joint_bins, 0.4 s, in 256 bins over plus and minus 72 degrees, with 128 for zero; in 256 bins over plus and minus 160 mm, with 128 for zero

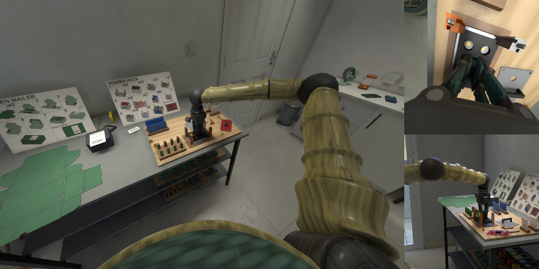R joints 106 43 67 103 99 76 -45, 747 -177 68, 0 0 -100, 98 21 0, 11. Torso joints 563. Camera 130 -24 618, 71 -21 -67, -28 -96 0

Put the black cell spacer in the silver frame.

127 128 127 128 127 127 128 1 128
